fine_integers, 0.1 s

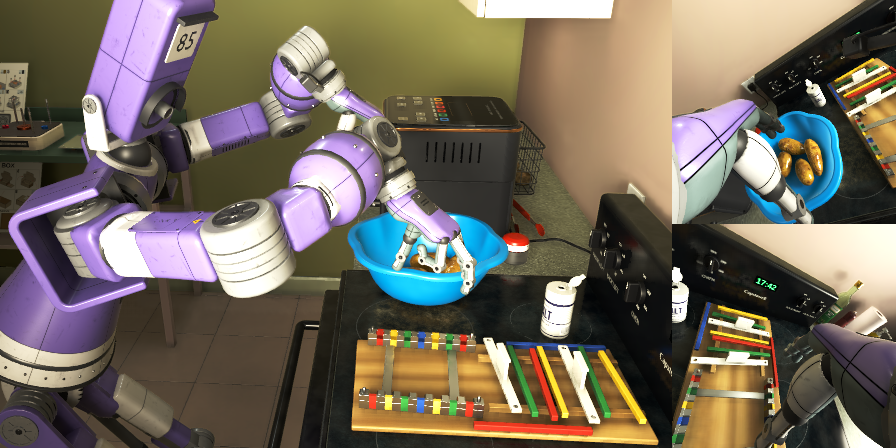R 563 -226 215, 0 0 -100, 78 -63 0, 96, tips 15 -12 123, 23 106 124, 6 106 125, -10 40 66. L 491 26 316, 0 0 -100, -100 0 0, 96, tips 15 12 123, 23 -106 124, 6 -106 125, -10 -41 66. Base. Camera 324 -1074 693, 10 91 -41, 99 -11 0
56337,-22550,21469,28336,13545,62,9600,1503,-1228,12299,2326,10553,12429,613,10630,12534,-1014,3994,6634,49065,2576,31649,22194,-22182,7,9600,1511,1230,12299,2321,-10556,12428,593,-10621,12529,-1008,-4058,6593,0,0,0

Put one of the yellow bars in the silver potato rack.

56360,-22603,21436,28344,13548,71,9600,1492,-1200,12307,2262,10562,12425,543,10631,12533,-1012,3930,6698,49074,2511,31651,22196,-22187,-15,9600,1508,1200,12309,2307,-10568,12423,599,-10622,12529,-1010,-4058,6583,216,-3484,611
